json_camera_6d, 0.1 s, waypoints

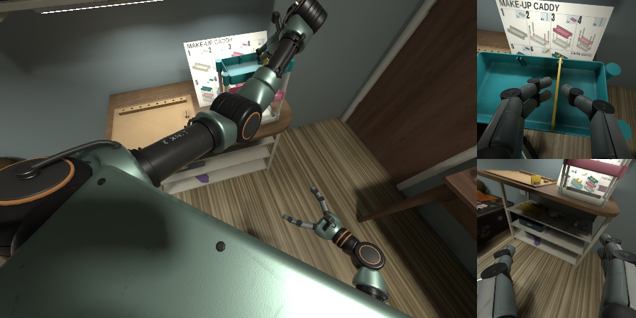R 233 168 647, -54 -47 69, 74 -66 13, 126, tips 0 -75 146, 12 74 147, -12 74 147. L 101 -383 653, -30 -12 95, 91 -33 25, 13, tips 0 16 145, 12 -15 147, -12 -15 147. Base. Camera 677, 0 -52 -86
{"right": {"position": [0.233, 0.168, 0.647], "rotation": [-0.396, -0.582, -0.710, 0.739, -0.661, 0.129], "gripper": 0.126, "thumb": [0.000, -0.075, 0.146], "index": [0.012, 0.074, 0.147], "middle": [-0.012, 0.074, 0.147]}, "left": {"position": [0.101, -0.383, 0.653], "rotation": [-0.277, -0.937, -0.212, 0.912, -0.326, 0.247], "gripper": 0.013, "thumb": [0.000, 0.016, 0.145], "index": [0.012, -0.015, 0.147], "middle": [-0.012, -0.015, 0.147]}, "base": [0.000, 0.000, 0.000]}

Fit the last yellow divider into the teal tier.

{"right": {"position": [0.234, 0.168, 0.647], "rotation": [-0.397, -0.582, -0.710, 0.739, -0.661, 0.129], "gripper": 0.126, "thumb": [0.000, -0.075, 0.146], "index": [0.012, 0.074, 0.147], "middle": [-0.012, 0.074, 0.147]}, "left": {"position": [0.097, -0.394, 0.634], "rotation": [-0.282, -0.936, -0.211, 0.912, -0.330, 0.245], "gripper": 0.015, "thumb": [0.000, 0.016, 0.145], "index": [0.012, -0.016, 0.147], "middle": [-0.012, -0.015, 0.147]}, "base": [0.000, 0.000, 0.000]}
